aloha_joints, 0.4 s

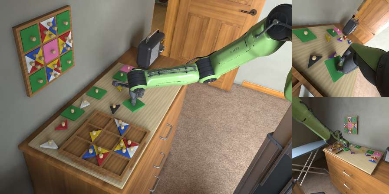R joints 7 36 80 -106 113, 364 -516 84, -3 -3 -100, -55 -83 4, 2, tips 15 34 125, 15 60 126, 7 44 72, -10 40 64. Torso joints 877. Base. Camera 760 280 802, -39 -69 -61, -90 41 11
[0.120, 0.627, 1.400, -1.858, 1.969, 0.03, 0.015, 0.034, 0.125, 0.015, 0.060, 0.126, 0.007, 0.044, 0.072, -0.010, 0.040, 0.064, 0.877, 0.000, 0.000, 0.000]

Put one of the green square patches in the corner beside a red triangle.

[0.126, 0.625, 1.395, -1.857, 1.967, 0.00, 0.015, 0.037, 0.124, 0.016, 0.057, 0.125, 0.007, 0.043, 0.072, -0.010, 0.040, 0.064, 0.877, -0.050, -0.004, 0.164]
